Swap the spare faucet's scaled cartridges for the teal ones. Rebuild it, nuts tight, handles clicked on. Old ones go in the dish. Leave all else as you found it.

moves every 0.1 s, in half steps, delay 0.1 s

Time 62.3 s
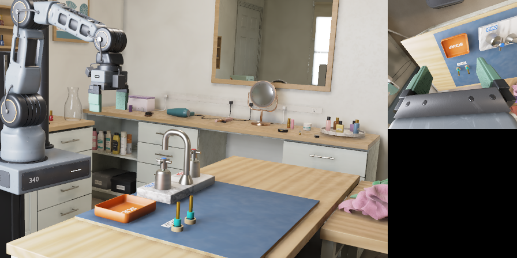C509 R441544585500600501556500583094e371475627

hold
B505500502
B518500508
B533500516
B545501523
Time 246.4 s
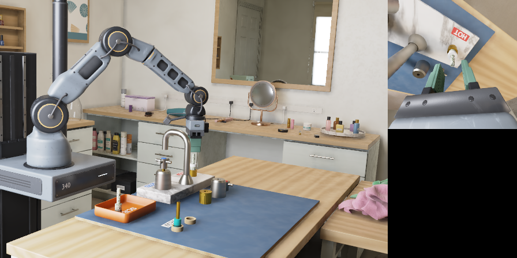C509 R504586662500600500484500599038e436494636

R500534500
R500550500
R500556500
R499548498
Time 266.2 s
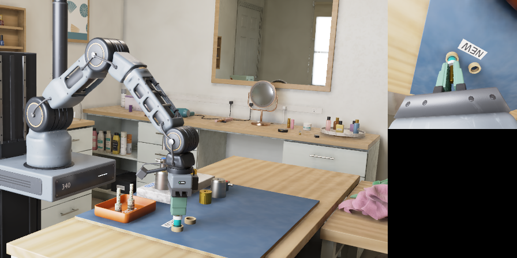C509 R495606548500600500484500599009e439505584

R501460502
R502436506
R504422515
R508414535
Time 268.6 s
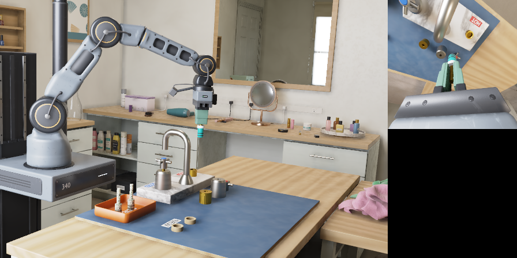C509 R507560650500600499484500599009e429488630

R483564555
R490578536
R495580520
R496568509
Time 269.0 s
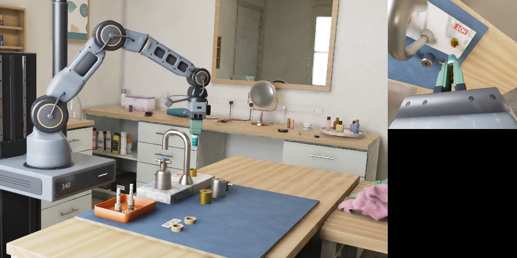C509 R504575661499600500484500599009e433491635

R499548502
R498526501
hold
hold
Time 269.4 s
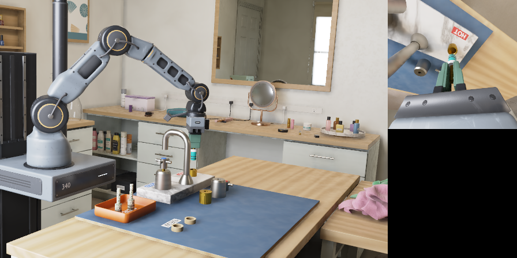C509 R504584662499600500484500599009e435493636

hold
hold
R502512499
R500524500
R500532500
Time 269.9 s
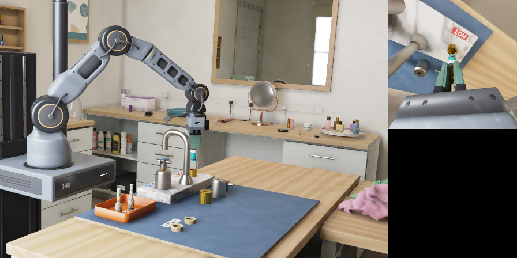C509 R504585662499600500484500599009e436494636

R500534500
R499536498
R499534498
R500532500
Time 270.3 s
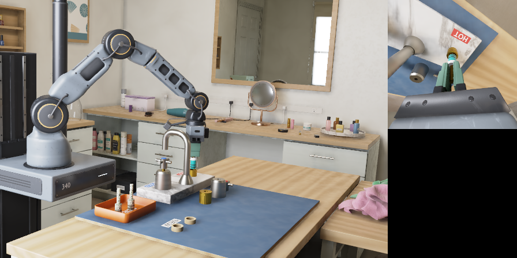C509 R504593662499600500484500599009e439497637

R500528500
R500516500
hold
R498504501500500500500
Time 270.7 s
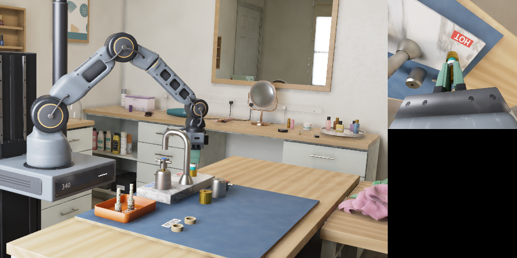C509 R504597662500600500484500599009e440498638

hold
R500504500500500500517
hold
hold
hold
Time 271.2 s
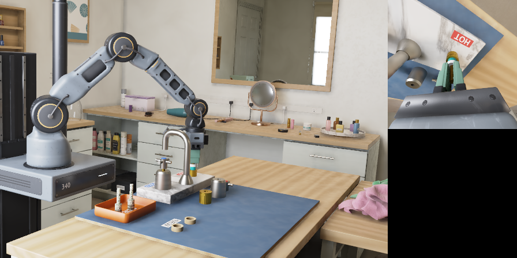C509 R504597662500600500484500599013e440498638

hold
hold
hold
hold
R500480500
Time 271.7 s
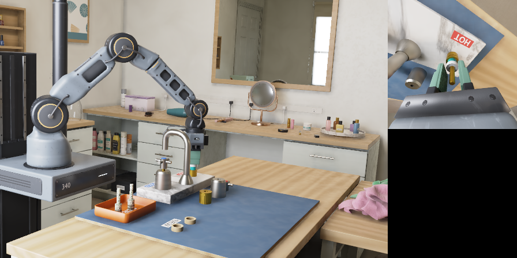C509 R504598662500600500484500599026e440498638

R500460500
R499436498
R499418498500498500500
R501410496
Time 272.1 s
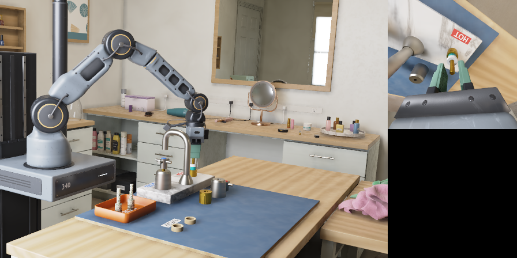C509 R504587662500600500484500599026e435493636

R502410493500496500528
R506410486500496500500
R507410475500496500500
R511412457500496500500
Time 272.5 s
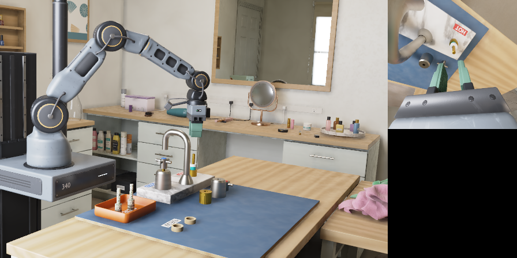C509 R505568660500600500481500598026e429488632

R516422439498496501500
R523446420499496502500
R527476407501496502500
R526508403500494500500
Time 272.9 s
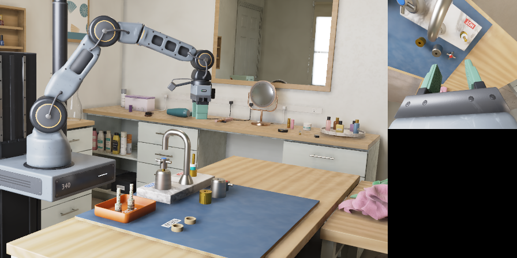C509 R509553645500600500478500598054e429487626

R523536406
R516562420498496501500
R512582434500494500500
R508594450
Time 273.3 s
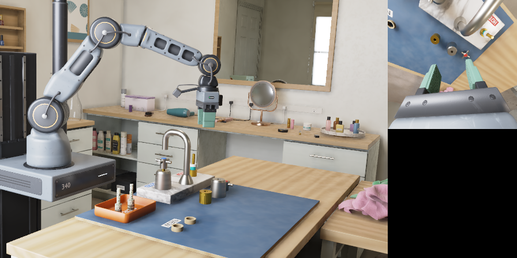C509 R513562627499600500475500597054e433489620

R505600459499496498500
R502600464498494499500
R500602465
R502598464500496500500
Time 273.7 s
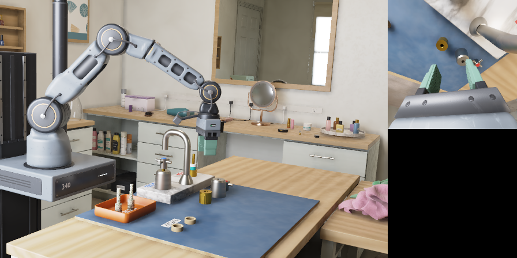C509 R514584618500600500471500596054e441496617

R503594466500496500500
R501574475500496500500
R501550483
R500522492
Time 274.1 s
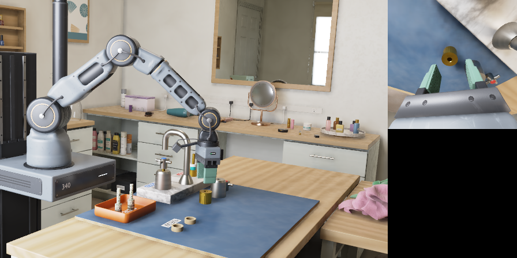C509 R515602611499600500468500595054e448503614

R499506498
hold
R500500500
hold
